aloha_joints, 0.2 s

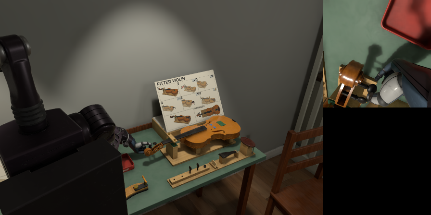R joints 26 13 41 52 -58 -72 -83, 330 -556 58, -50 -86 -7, 14 1 -99, 17, tips 12 18 104, 13 60 105, 5 36 62, -8 34 56, -18 33 49. Torso joints 805. Base. Camera -533 97 903, 66 -57 -49, -66 -75 -1
[0.457, 0.229, 0.707, 0.899, -1.008, -1.251, -1.457, 0.22, 0.012, 0.018, 0.104, 0.013, 0.060, 0.105, 0.005, 0.036, 0.062, -0.008, 0.034, 0.056, -0.018, 0.033, 0.049, 0.805, 0.000, 0.000, 0.000]

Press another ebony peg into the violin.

[0.454, 0.229, 0.699, 0.902, -1.020, -1.254, -1.448, 0.19, 0.014, 0.021, 0.104, 0.013, 0.060, 0.105, 0.005, 0.036, 0.062, -0.008, 0.034, 0.056, -0.018, 0.033, 0.050, 0.805, 0.000, 0.000, 0.000]
